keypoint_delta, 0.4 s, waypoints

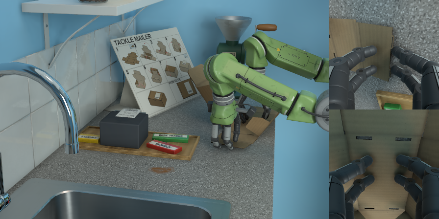R 308 514 1535, 0 100 0, 92 0 -39, 36, tips 18 -25 147, 18 27 147, -18 25 147, -18 -25 147. L 193 512 1316, 15 94 31, -42 34 -84, 22, tips 18 19 146, 18 -19 147, -18 -20 146, -18 20 147. Base. Camera 532, 0 30 95, 100 -1 0

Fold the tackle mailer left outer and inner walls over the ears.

R501514500515499493486499505i500493500m500501500r500497501 L504503511500501497503497504t500501500i500499500m500500500r500499499 B500500500
